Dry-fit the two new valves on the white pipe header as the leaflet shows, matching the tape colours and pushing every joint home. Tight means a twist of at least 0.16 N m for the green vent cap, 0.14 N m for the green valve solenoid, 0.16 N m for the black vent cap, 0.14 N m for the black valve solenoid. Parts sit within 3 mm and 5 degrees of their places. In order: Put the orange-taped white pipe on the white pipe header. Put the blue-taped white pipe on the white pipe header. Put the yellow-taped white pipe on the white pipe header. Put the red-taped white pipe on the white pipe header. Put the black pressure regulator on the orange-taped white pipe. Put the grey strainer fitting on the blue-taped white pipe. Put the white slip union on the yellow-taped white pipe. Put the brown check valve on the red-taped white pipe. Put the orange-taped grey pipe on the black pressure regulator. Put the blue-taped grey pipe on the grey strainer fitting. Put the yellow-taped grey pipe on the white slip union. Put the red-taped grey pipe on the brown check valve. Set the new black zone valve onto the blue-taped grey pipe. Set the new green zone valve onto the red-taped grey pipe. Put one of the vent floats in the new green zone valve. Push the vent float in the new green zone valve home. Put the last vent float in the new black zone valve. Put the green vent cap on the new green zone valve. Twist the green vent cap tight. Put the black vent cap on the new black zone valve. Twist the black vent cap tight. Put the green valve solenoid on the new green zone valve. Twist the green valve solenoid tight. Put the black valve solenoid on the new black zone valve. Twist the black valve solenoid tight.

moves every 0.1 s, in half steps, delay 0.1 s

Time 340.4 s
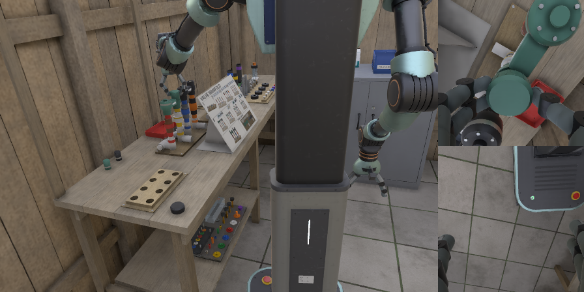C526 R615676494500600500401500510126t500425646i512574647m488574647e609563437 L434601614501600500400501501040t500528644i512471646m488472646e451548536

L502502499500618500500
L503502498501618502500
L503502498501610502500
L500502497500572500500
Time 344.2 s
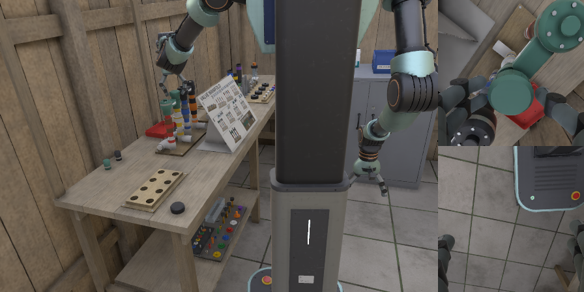C526 R615676494500600500401500510126t500425646i512574647m488574647e609563437 L434601614500600500406500465055t500536646i512465646m488465646e451548536

L502496496500382500500
L503498498500382500500
L503498498500384500500
L503496498500382500500
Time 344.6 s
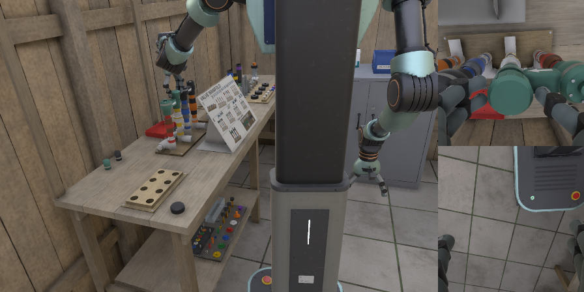C526 R615676494500600500401500510126t500425646i512574647m488574647e609563437 L434601613500600500465500406055t500536646i512465646m488465646e450548536

L503496498500382500500
L503498498501382502500
L503498498501382502500
L503496498500380500500
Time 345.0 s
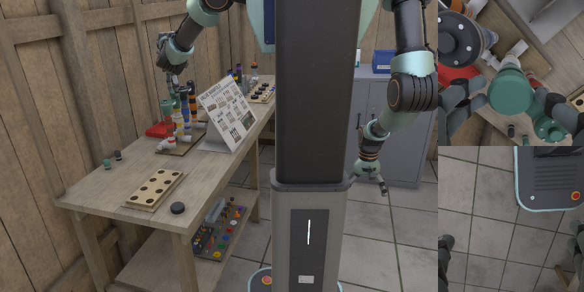C526 R615676494500600500401500510126t500425646i512574647m488574647e609563437 L435601613499600500548500412055t500536646i512465646m488465646e451548536

L502496499500382500500
L502498499500380500500
L502498499500382500500
L502496499500380500500
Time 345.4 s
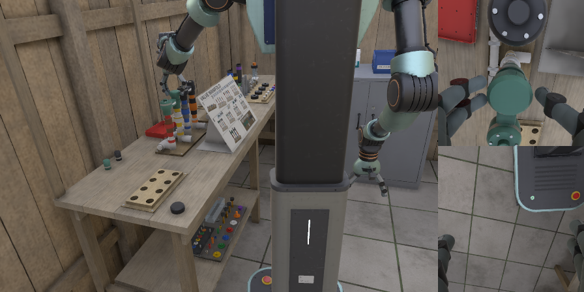C526 R615676494500600500401500510126t500425646i512574647m488574647e609563437 L435601614500600500598500479055t500536646i512465646m488465646e451548536

L502496499500382500500
L503498498501382502500
L503498498501380502500
L500498497500390500500
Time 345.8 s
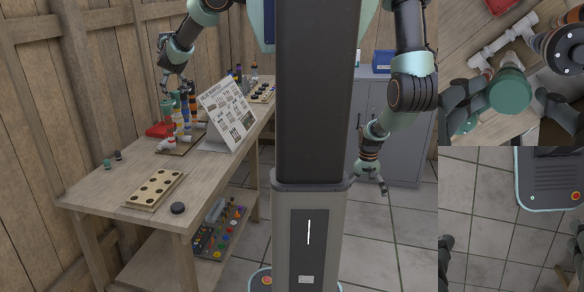C526 R615676494500600500401500510126t500425646i512574647m488574647e609563437 L435601614500600500580501560055t500536646i512465646m488465646e451548536

L500496497500432500500
hold
hold
L502498499500500500500
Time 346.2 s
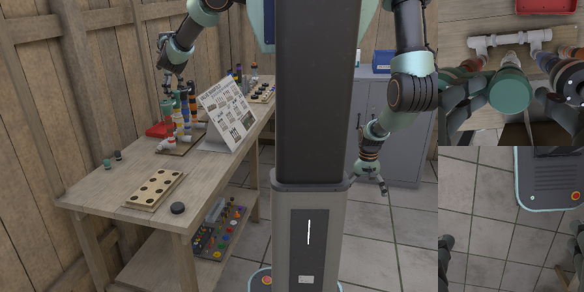C526 R615676494500600500401500510126t500425646i512574647m488574647e609563437 L435600614500600500549501587055t500536646i512465646m488465646e451548536

hold
Lt500495500i500504500m500505500
L502496496500502500500
L502496496500504500500t500495500i500504500m500505500
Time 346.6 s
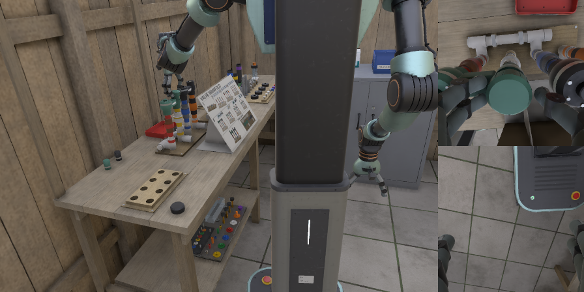C526 R615676494500600500401500510126t500425646i512574647m488574647e609563437 L435601614500600499549501587051t500534646i512466646m488466647e451548537

L500496497500508500500t500495500i500504500m500505500
L502498499500514500500t500495500i500504500m500505500
L503498498500528500500t500499500i500504500m500499500
L503498498500550500500t500491497i500506499m500507498
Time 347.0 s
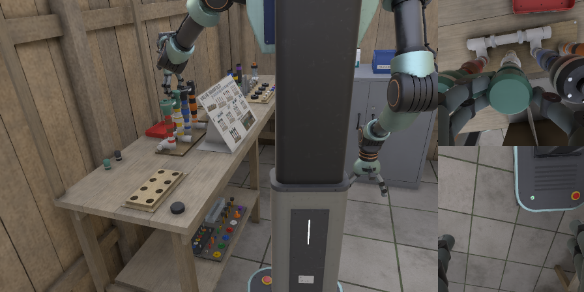C526 R615676494500600500401500510126t500425646i512574647m488574647e609563437 L435601614500600499556501583045t500531646i512469646m488470647e451548537

L503502498500578500500t500477492i500517496m500518495
L503504498502598499500t500465484i500527491m500528490
L502504496502608499500t500464484i500529491m500529490
L502504496501610502500t500465484i500529490m500530490
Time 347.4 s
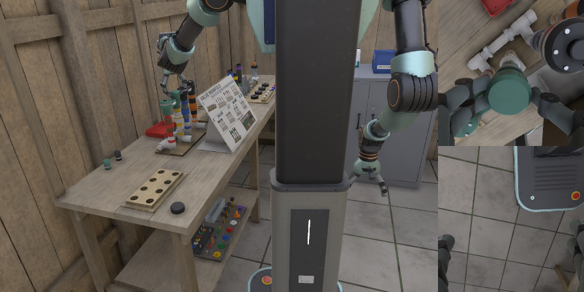C526 R615676494500600500401500510126t500425646i512574647m488574647e609563437 L435601614500600499593500537041t500528645i512470646m488471646e451548537

L502504496500610500500
L500504497500610500500
L500502497499608498500
L502502499499610498500
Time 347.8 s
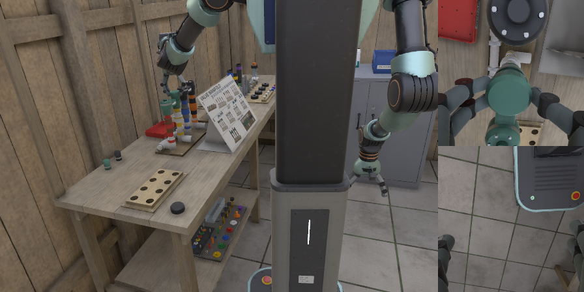C526 R615676494500600500401500510126t500425646i512574647m488574647e609563437 L435601613499600500592501460040t500528644i512470646m488471646e451549536

L502502499499612498500
L502502499502612499500
L502502499502608499500
L502502499499608498500
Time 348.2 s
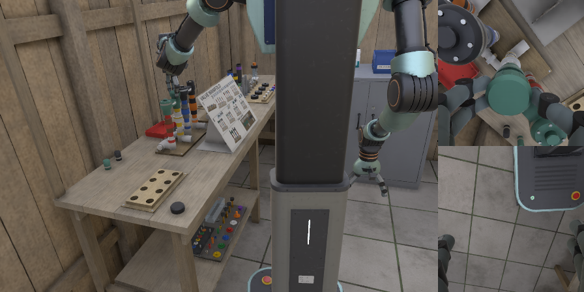C526 R615676494500600500400500510126t500425646i512574647m488574647e609563437 L434601613500600501535501406040t500528644i512470646m488471646e451549535

L502502499497610500500
L502502499500610500500
L502502499500610500500
L502502499500612500500
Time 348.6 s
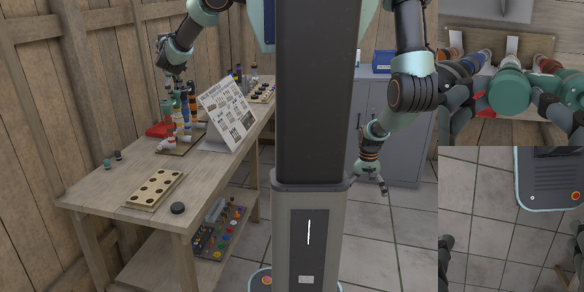C526 R615676494500600500401500510126t500425646i512574647m488574647e609563437 L434602613500600501458501409040t500528644i512470646m488471646e450549535

L503502500498610501500
L503502500498610501500
L504502499500608500500
L504502499500610500500
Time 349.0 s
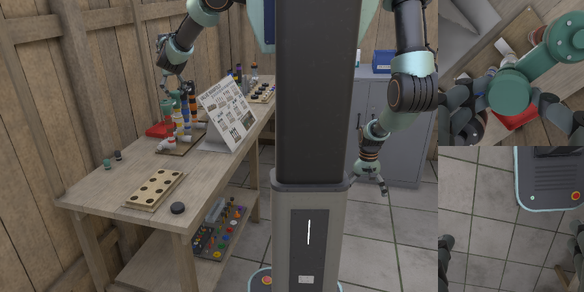C526 R615676494500600500401500510126t500425646i512574647m488574647e609563437 L434602614500600501406500467040t500528644i512470646m488471646e451548536

L503502498498610501500
L503502498498602501500
L503502498500560500500
L502502496500522500500
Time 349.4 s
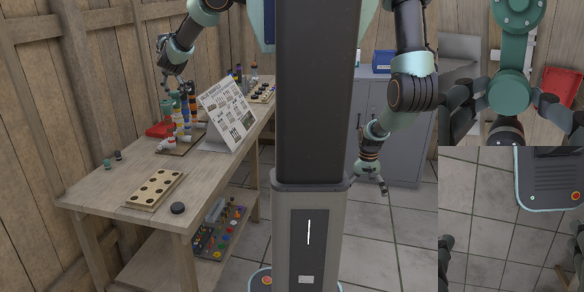C526 R615676494500600500401500510126t500425646i512574647m488574647e609563437 L434602614500600500408500538040t500528644i512470646m488472646e451548536

L502502496
hold
Lt500475490i500521494m500521494
L503498498t500492498i500506499m500506499
L503496500500502500500t500501500i500499500m500499500
L503496500t500502500i500498500m500498500
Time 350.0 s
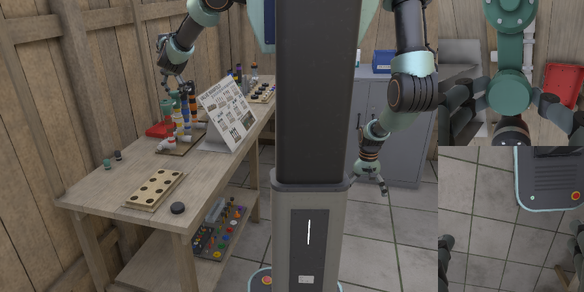C526 R615676494500600500401500510126t500425646i512574647m488574647e609563437 L434602614500600500409500541041t500529645i512470646m488471646e451548537

L502492499t500502500i500497500m500497500
L503478498500500500500t500504500i500496500m500496500
L503460490500496500500t500514500i500487500m500487500
L504442469502494499500t500514500i500490500
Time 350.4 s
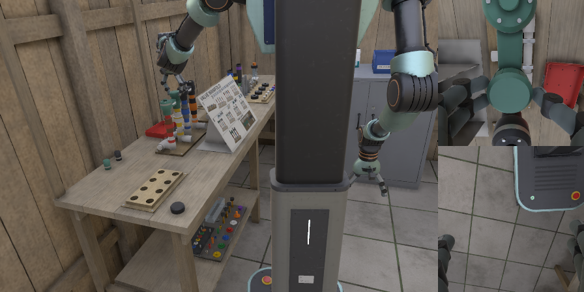C526 R615676494500600500401500510126t500425646i512574647m488574647e609563437 L434600614501600500409501542048t500532645i512467646m488468646e451548537

L505442444502492499500t500510500
L510470417504490499500t500503500i500497500m500496500
L515504401504486499500i500499501
L531528394503482498500
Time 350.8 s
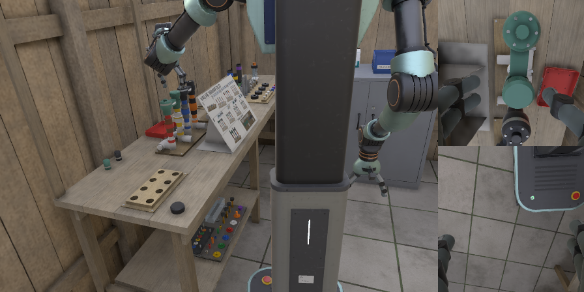C526 R615676494500600500401500510126t500425646i512574647m488574647e609563437 L435591604501600502407500537071t500545645i512457646m488457646e440546525

L545538401502478496500
L563544410503474498500
L572546423503470498500
L581550431505466496500
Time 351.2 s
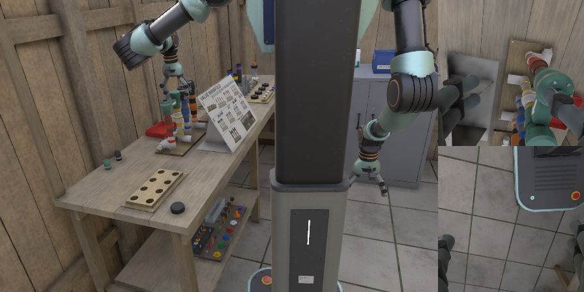C526 R615676494500600500401500510126t500425646i512574647m488574647e609563437 L443598584501600505403500522071t500545645i512457647m488457646e425534504

L583550437506462498500
L582552436507456500500
L574552432507452500500
L560552420507448500500
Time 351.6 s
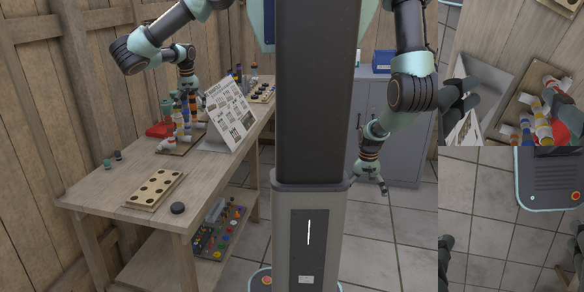C526 R615676494500600500401500510126t500425646i512574647m488574647e609563437 L460609569500600509400500495071t500545645i512457647m488457646e427538493

L548554411507442502500
L531552404508438504500
L518550401508434504500
L505550396508430507500
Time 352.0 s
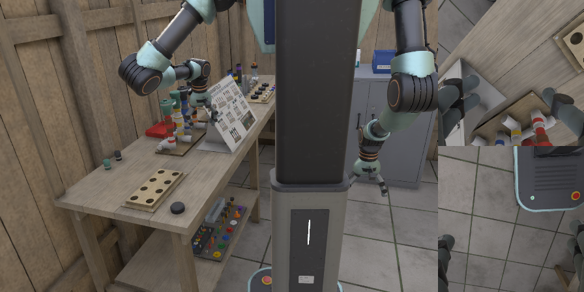C526 R615676494500600500401500510126t500425646i512574647m488574647e609563437 L469621551494599514411501455071t500545645i512457647m488457646e437548474

L496548398508426507500
L486544398506422508500
L479542398504418509500
L474540402503416510500
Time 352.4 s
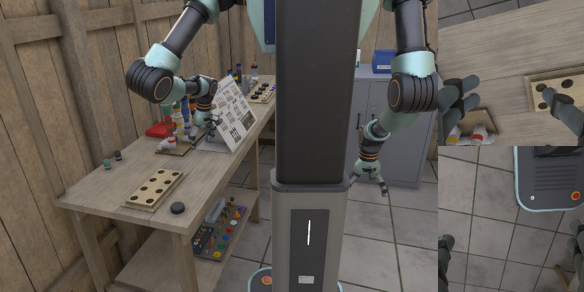C526 R615676494500600500401500510126t500425646i512574647m488574647e609563437 L467631529482598513447501415071t500545645i512457647m488457646e449547453

L469538403501414512500
L467538400500412513500
L467538402497412512500
L466538405496416511500
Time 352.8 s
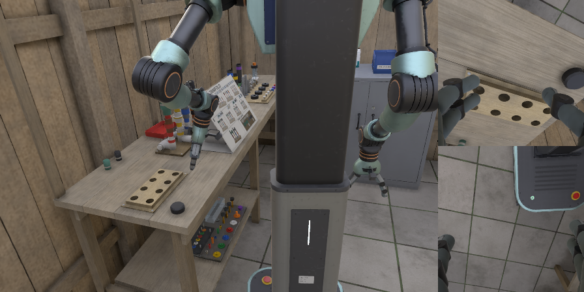C526 R615676494500600500401500510126t500425646i512574647m488574647e609563437 L460639508470595499506501400071t500545645i512457647m488457646e456544444

L465538404496418511500
L465536404494422509500
L467534410495428506500
L474526429496446505500
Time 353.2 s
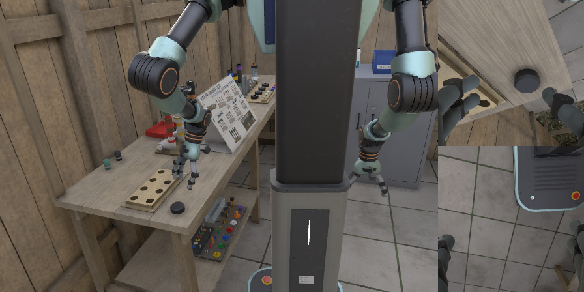C526 R615676494500600500401500510126t500425646i512574647m488574647e609563437 L452648487470593477561500421071t500545645i512457647m488457646e453541443

L482518453497466502500
L493508478498484501500
hold
hold
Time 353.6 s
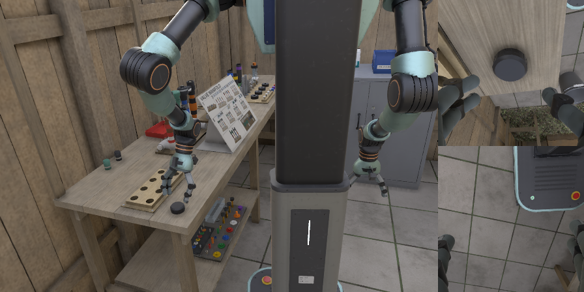C526 R615676494500600500401500510126t500425646i512574647m488574647e609563437 L448652476476591468581501441071t500545645i512457647m488457646e449539444

hold
hold
hold
L501500504
hold
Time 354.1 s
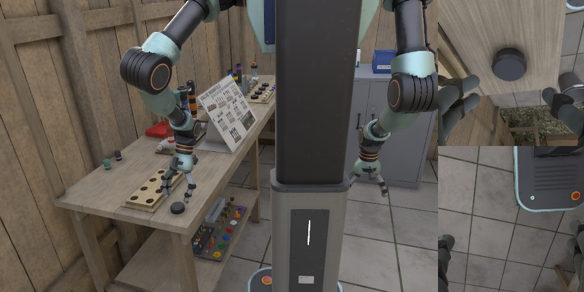C526 R615676494500600500401500510126t500425646i512574647m488574647e609563437 L448652476476591468581501441071t500545645i512457647m488457646e449539444

hold
L501500502
hold
L501502502t500496501i500503500m500504501
L500520500t500494501i500505500m500505501
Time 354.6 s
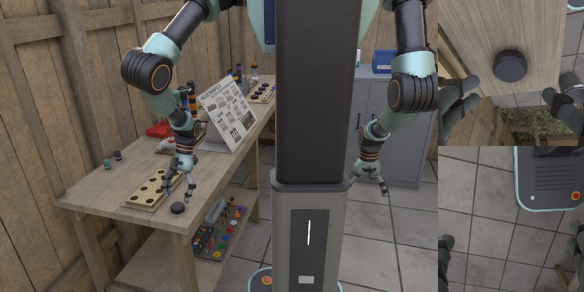C526 R615676494500600500401500510126t500425646i512574647m488574647e609563437 L448652476476591468581501441071t500545645i512457647m488457646e450539444

L497540500499500498500m500505500
L500546500t500495500i500505500m500505500
L501538502t500495500i500505500m500505500
L501526502t500495500i500505500m500505500
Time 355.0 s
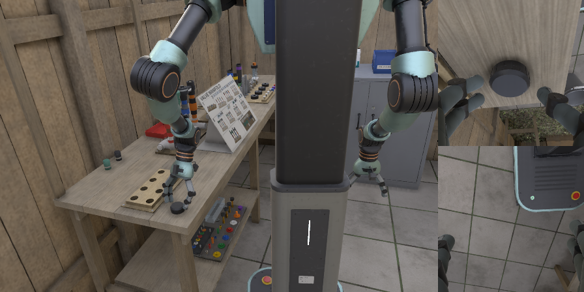C526 R615676494500600500401500510126t500425646i512574647m488574647e609563437 L448660476476591467581500441059t500538646i512462647m488462647e454545445

L501514502t500495500i500505500m500505500
Lt500495500i500505500m500505500
L503504500t500494500i500505500m500505500
L503504500499500498500t500494500m500505500
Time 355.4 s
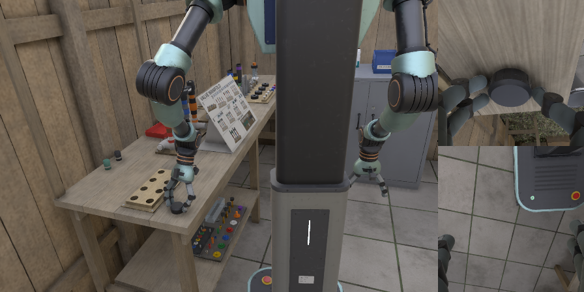C526 R615676494500600500401500510126t500425646i512574647m488574647e609563437 L447663476476591467581501441049t500532646i512465647m488468647e456547446

Lt500499500m500502500
Lm500501499
hold
Lt500494498i500503500m500504499
Lt500479494i500514498m500515497
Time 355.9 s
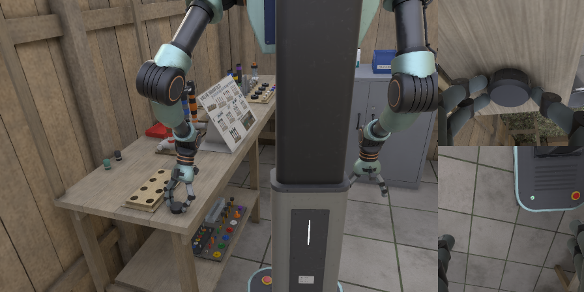C526 R615676494500600500401500510126t500425646i512574647m488574647e609563437 L447663476475591467581501441048t500531646i512465646m488468647e457548446

Lt500467487i500525494m500526493
Lt500465483i500530491m500532489
L502500499t500466483i500529491m500533489
L502486499t500466484
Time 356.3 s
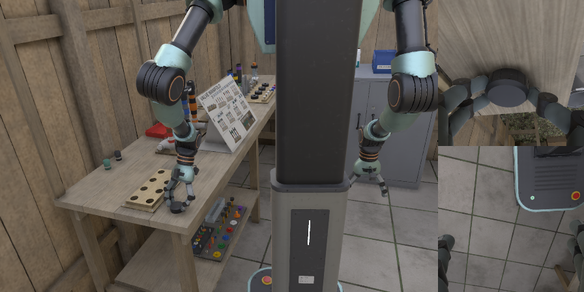C526 R615676494500600500401500510126t500425646i512574647m488574647e609563437 L447663476475591467581501441041t500526645i512468646m488468646e457548446

L501468502i500529491m500533489
L496442521499504498500
L489420546500510500500
L485422569500512500500
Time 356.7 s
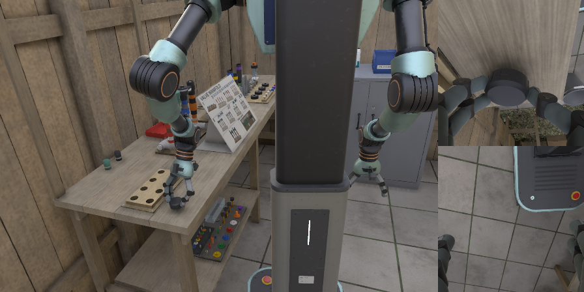C526 R615676494500600500401500510126t500425646i512574647m488574647e609563437 L447656477476591467580500440040t500525644i512468646m488469646e452543446

L481434584497514500500
L479438596497516500500
L479438598500518500500
L478440597500520500500
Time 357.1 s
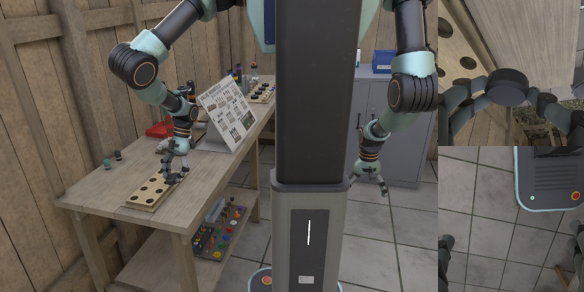C526 R615676494500600500401500510126t500425646i512574647m488574647e609563437 L444642494473591469574499432040t500525644i512468646m488469646e438537456

L478442594500520500500
L479442596500520500500
L480442593500522500500
L479440596500524500500
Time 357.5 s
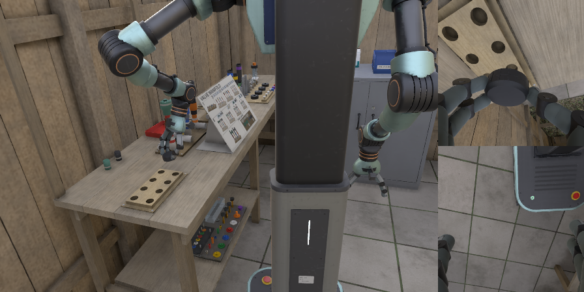C526 R615676494500600500401500510126t500425646i512574647m488574647e609563437 L439629514469591474563499422040t500525644i512468646m488469646e426531472

L478440594500522500500
L478440594500522500500
L478442594500524500500
L478442594500524500500
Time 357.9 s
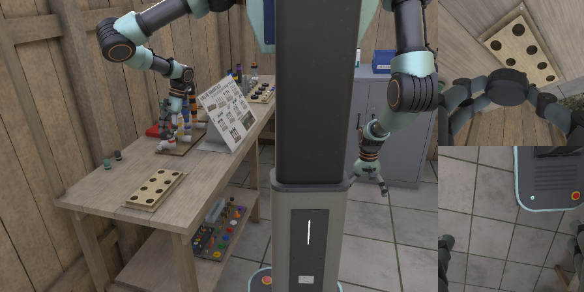C526 R615676494500600500401500510126t500425646i512574647m488574647e609563437 L435617535465591479549499413040t500525644i512468646m488469646e420524488

L478440594501524502500
L479440591501524502500
L478440594500524500500
L480442593500524500500
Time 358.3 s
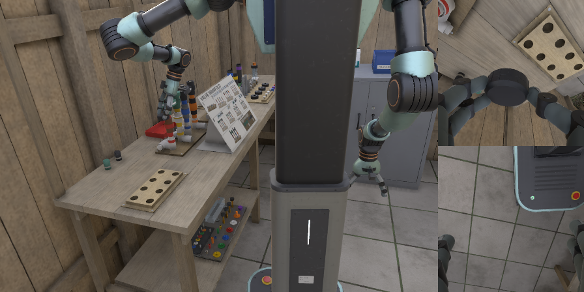C526 R615676494500600500401500510126t500425646i512574647m488574647e609563437 L430605555462591486533499406040t500525644i512468646m488469646e421526495

L480442593501522502500
L480440593500522503500
L478440594500522503500
L479438596501522502500
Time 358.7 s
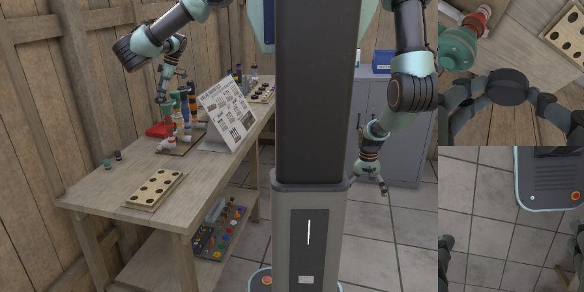C526 R615676494500600500401500510126t500425646i512574647m488574647e609563437 L426592575461592492518499402040t500525644i512468646m488469646e428538504

L480440593501522502500
L480440593501520502500
L480440593501518502500
L478442594501518502500
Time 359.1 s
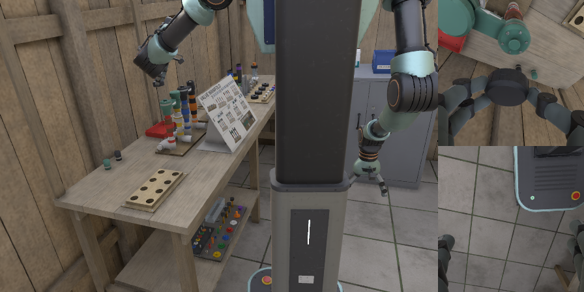C526 R615676494500600500401500510126t500425646i512574647m488574647e609563437 L421580596460592498503499400040t500525644i512468646m488469646e438546521

L480448590501516502500t500468485i500530490
L485472569501512502500
L491500542
L495508516501504502500
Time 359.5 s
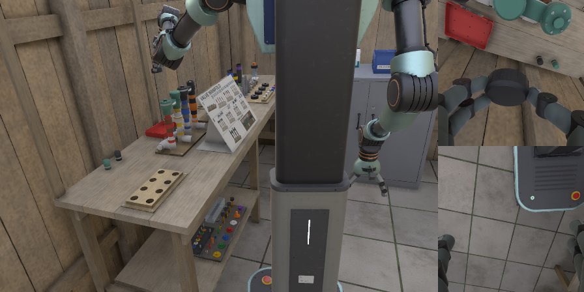C526 R615676494500600500401500510126t500425646i512574647m488574647e609563437 L418571615460592502492498400040t500525644i512468646m488469646e449544539

hold
hold
L502498496501500502500
hold
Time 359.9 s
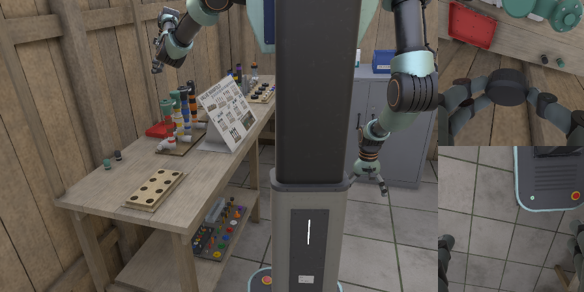C526 R615676494500600500401500510126t500425646i512574647m488574647e609563437 L417572617460592503490498401040t500525644i512468646m488469646e450543541

B500500499
L502496499 B500503491
B501507475
B503512457
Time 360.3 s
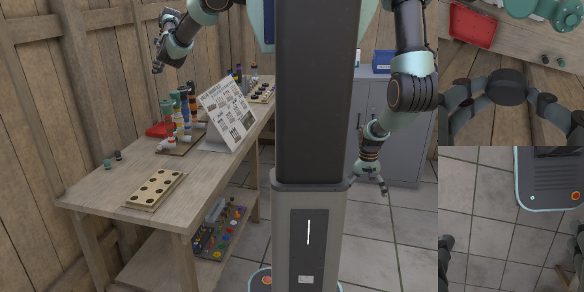C526 R615676494500600500401500511126t500425646i512574647m488574647e608563436 L418572619459591503489499401040t500525644i512468646m488469646e451544542

B504516444
B504518438
B504518439
B503515447
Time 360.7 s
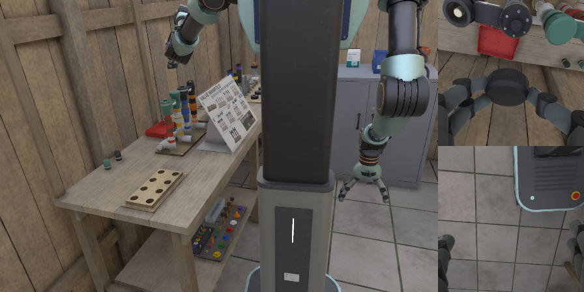C526 R612676486500600500403500526126t500425646i512574647m488574647e597563430 L436572639460591509475499403040t500525644i512468646m488469646e456544558

B502510463
B501504482
hold
hold
